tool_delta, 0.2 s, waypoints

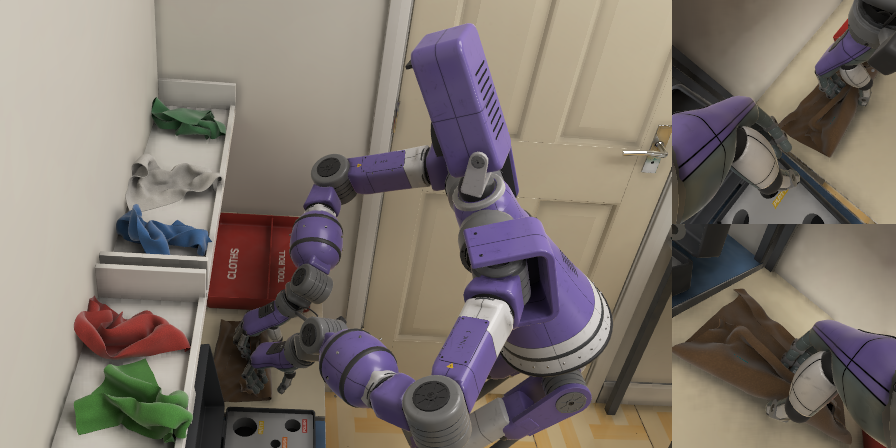R -51 1285 1243, 0 100 0, -100 0 -7, 36, tips 15 19 125, 21 70 125, 4 71 125, -13 74 121. L -15 1201 1080, 0 100 0, 92 0 -40, 25, tips 15 -27 125, 21 -67 125, 4 -67 125, -12 -67 121. Base. Camera 1305, 6 59 80, 100 -9 0

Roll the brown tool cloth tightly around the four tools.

R500504502500500500517t500492500i500511500m500510500r500509500 L500500500500500500501t500500500i500500500m500500500r499500500 B500500500
